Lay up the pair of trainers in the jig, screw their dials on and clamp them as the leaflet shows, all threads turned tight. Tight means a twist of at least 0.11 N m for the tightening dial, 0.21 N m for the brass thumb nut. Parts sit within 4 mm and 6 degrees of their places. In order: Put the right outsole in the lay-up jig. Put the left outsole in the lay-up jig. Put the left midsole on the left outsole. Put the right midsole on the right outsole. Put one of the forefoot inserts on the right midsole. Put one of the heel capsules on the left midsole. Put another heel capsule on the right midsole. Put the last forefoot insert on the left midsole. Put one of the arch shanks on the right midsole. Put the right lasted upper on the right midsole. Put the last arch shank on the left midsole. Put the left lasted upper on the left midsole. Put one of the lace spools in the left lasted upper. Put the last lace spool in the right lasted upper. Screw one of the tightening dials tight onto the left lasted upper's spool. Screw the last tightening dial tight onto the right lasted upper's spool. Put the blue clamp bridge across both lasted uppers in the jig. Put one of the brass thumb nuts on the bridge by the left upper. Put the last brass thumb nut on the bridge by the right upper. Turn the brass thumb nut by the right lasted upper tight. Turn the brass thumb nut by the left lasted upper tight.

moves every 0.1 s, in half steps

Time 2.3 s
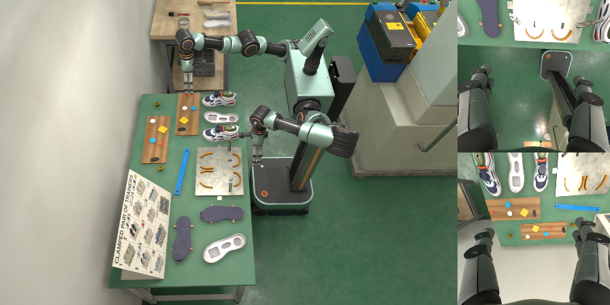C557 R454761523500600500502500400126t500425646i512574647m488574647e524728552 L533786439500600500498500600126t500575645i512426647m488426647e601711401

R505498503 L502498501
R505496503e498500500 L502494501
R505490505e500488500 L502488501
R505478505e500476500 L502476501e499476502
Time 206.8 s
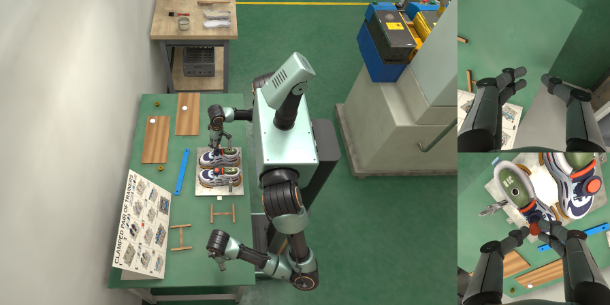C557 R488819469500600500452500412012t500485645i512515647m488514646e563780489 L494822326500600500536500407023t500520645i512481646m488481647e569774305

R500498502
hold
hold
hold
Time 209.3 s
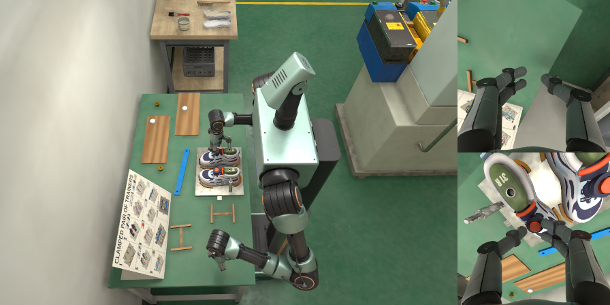C557 R488825469500600501452501412022t500480646i512520646m488519646e565781483 L494822326500600500536500407023t500520645i512481646m488481647e569774305

R502464500
Ri500499500
R502498501t500499500
hold
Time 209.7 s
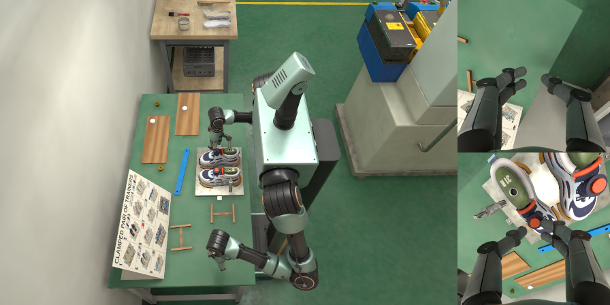C557 R488822469500600501452501412022t500480646i512519646m488519646e564780485 L494822326500600500536500407023t500520645i512481646m488481647e569774305

hold
B500499500
B502495496
B505488488
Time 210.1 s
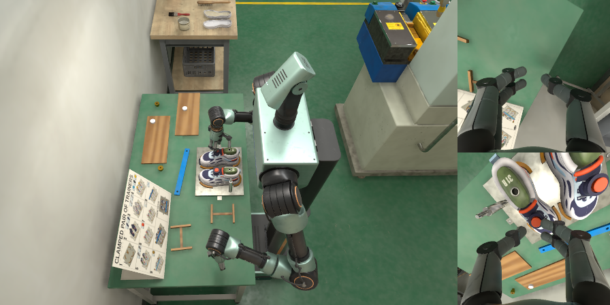C557 R488822470500600501452501412022t500480646i512519646m488519646e564780486 L493822327500600500535500406023t500520645i512481646m488481647e569774305

B509479479
B512470471
B516461463
B519454456
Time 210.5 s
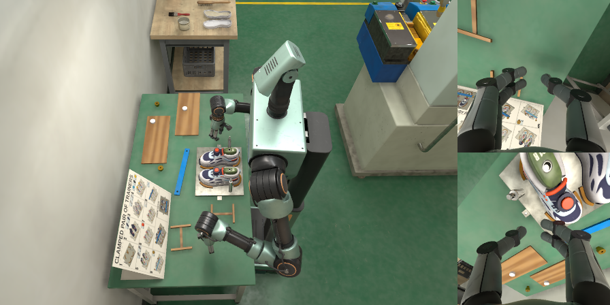C557 R489822490500600501444501417022t500480646i512519646m488519646e566780498 L481822347500600500526500404023t500520645i512481646m488481647e556774317

B520449451
B521443446
B523437440
B525435437
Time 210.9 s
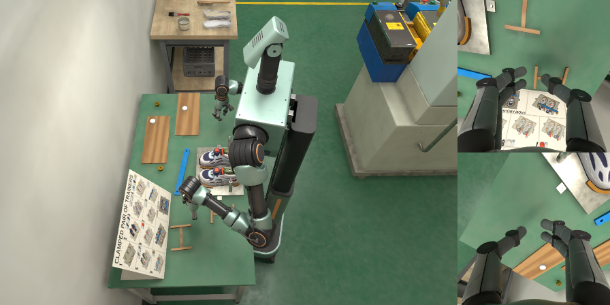C557 R495822524500600501431501427022t500480646i512519646m488519646e571780518 L463822385500600500510500401023t500520645i512481646m488481647e534774341

B525433435
B525432435
B525433436
B525434437
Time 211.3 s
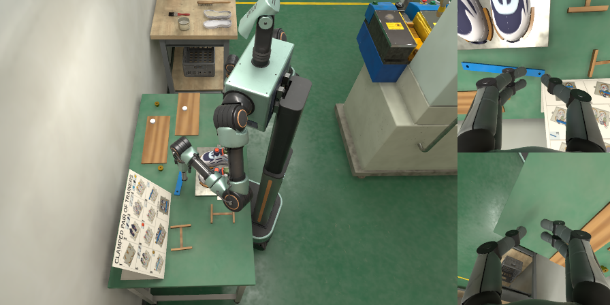C557 R508822563500600501419501441022t500480646i512519646m488519646e582780541 L451822432500600500492500400023t500520645i512481646m488481647e513774375

B524437439
B521443445
B520448450
B518454455
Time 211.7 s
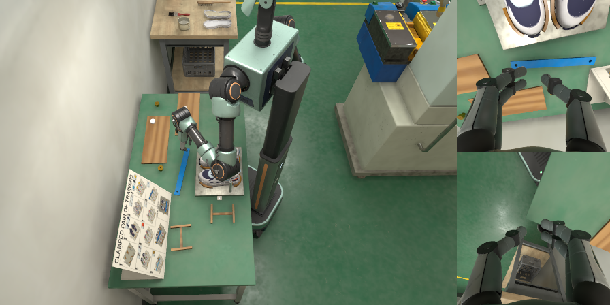C557 R526822592500600501411500455022t500480646i512519646m488519646e596780560 L449822472500600499476499403023t500520645i512481646m488481647e500774407

B515462463
B512470471
B509479480
B506488487
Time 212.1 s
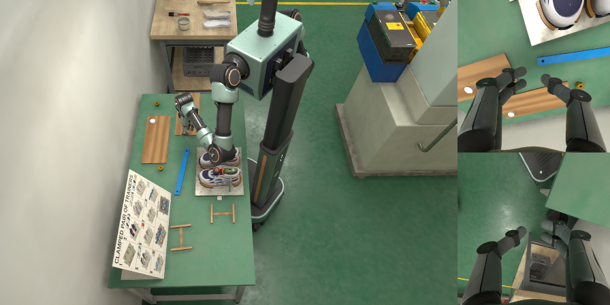C557 R535823605500600500408500462022t500480646i512519646m488519646e604780570 L450822491500600499469499405023t500520645i512481646m488481647e495774426

hold
hold
hold
hold
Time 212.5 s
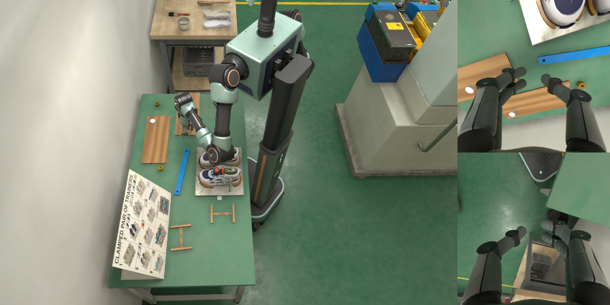C557 R536822605500600501407501462022t500480646i512519646m488519646e605780570 L449822491500600500468500405023t500520645i512481646m488481647e494774427

hold
hold
L478506520500478500500t500507500i500493500m500493500
L451516535500454500500t500508500i500492500m500492500
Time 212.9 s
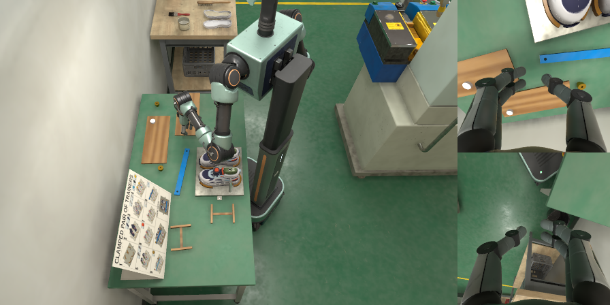C557 R536822606500600501407500462022t500480646i512519646m488519646e605780570 L446823494500600500478500402028t500523645i512478646m488478647e494775430

L426526553500434500500
L414530562500422500500t500503500m500497500
L408532570500414500500
L408532570500414502500
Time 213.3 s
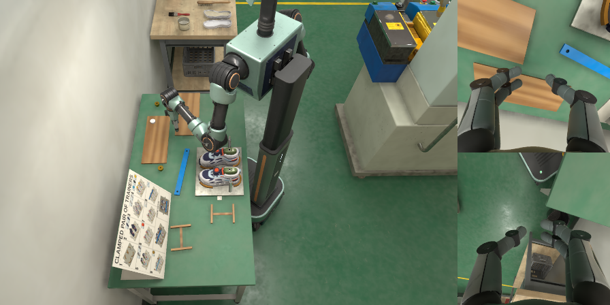C557 R536822606500600501407501462022t500480646i512519646m488519646e605780570 L428830507501600500534500406038t500528645i512473646m488473647e486784451

L406532570500412502500
L408532570500412502500
L406532570500412502500
L409532567500414502500
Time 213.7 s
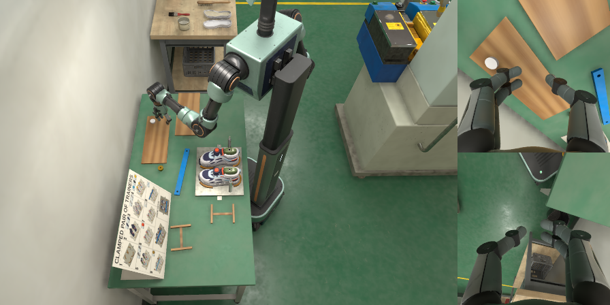C557 R536822606500600501407501462022t500480646i512519646m488519646e605780570 L408837522501600500583499445038t500528645i512473646m488473647e473785472

L409530565500414502500
L416528559500420502500
L430522550500434502500
L447516537501450504500
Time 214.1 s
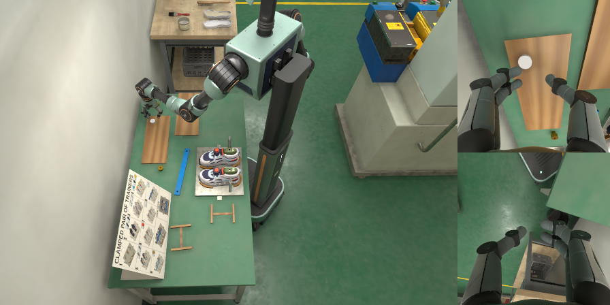C557 R536822606500600501407501462022t500480646i512519646m488519646e605780570 L392843534501600500600499494038t500528645i512473646m488473647e459777489

L470508520501470504500
L491502506500488502500
hold
hold
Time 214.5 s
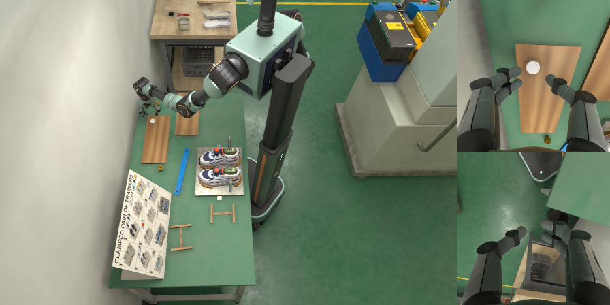C557 R536822606500600501407501462022t500480646i512519646m488519646e605780570 L389843536500600500600500503038t500528645i512473646m488473647e455773493

hold
hold
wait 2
L500498498
hold
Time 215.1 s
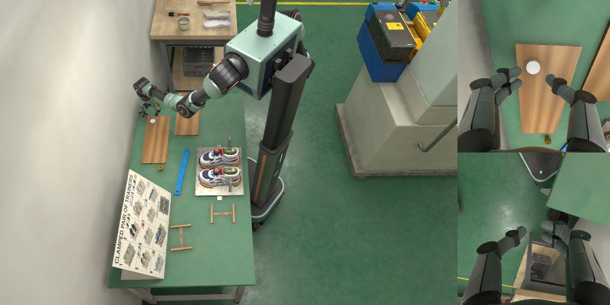C557 R536822606500600501407501462022t500480646i512519646m488519646e605780570 L389844536500600500600500503038t500528645i512473646m488473647e455774493

L500498498
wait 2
L503530497
L503558495
L503562495
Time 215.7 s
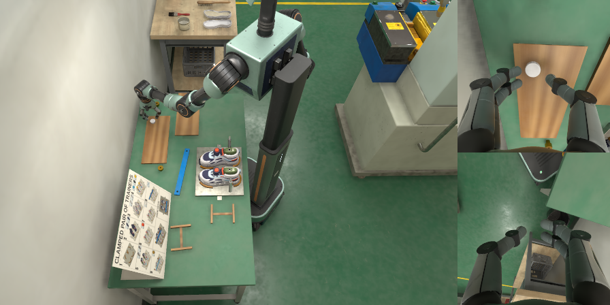C557 R536822606500600501407501462022t500480646i512519646m488519646e605780570 L389850536501600500600500503038t500528645i512473646m488473647e454773494

L500542498
L502524500
L502506500
hold
